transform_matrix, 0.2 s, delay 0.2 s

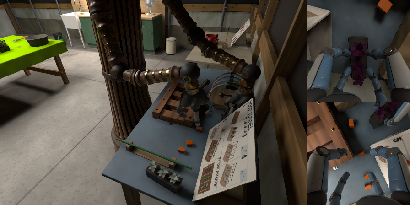R 677 -119 927, 2 30 -95, 65 -73 -21, 100, tips 0 -60 179, 60 0 179, 0 60 179, -60 0 179. L 819 89 853, 0 0 -100, -98 20 0, 71, tips 0 45 178, 46 -2 178, 1 -45 178, -45 2 178. Base. Camera 1027 -750 1510, -59 55 -58, 70 71 -4
right matrix: 0.758 0.652 0.024 0.677 0.616 -0.728 0.300 -0.119 0.213 -0.212 -0.954 0.927; gripper: 0.100; thumb: 0.000 -0.060 0.179; index: 0.060 0.000 0.179; middle: 0.000 0.060 0.179; ring: -0.060 0.000 0.179
left matrix: -0.202 -0.979 0.000 0.819 -0.979 0.202 0.000 0.089 0.000 0.000 -1.000 0.853; gripper: 0.071; thumb: 0.000 0.045 0.178; index: 0.046 -0.002 0.178; middle: 0.001 -0.045 0.178; ring: -0.045 0.002 0.178
base: 0.000 0.000 0.000

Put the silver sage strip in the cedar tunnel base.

right matrix: 0.727 0.686 0.027 0.680 0.651 -0.702 0.288 -0.130 0.217 -0.192 -0.957 0.927; gripper: 0.101
left matrix: -0.200 -0.980 0.002 0.818 -0.980 0.200 0.001 0.088 -0.001 -0.002 -1.000 0.864; gripper: 0.056; thumb: 0.000 0.033 0.175; index: 0.028 0.003 0.172; middle: -0.001 -0.028 0.172; ring: -0.029 -0.002 0.172
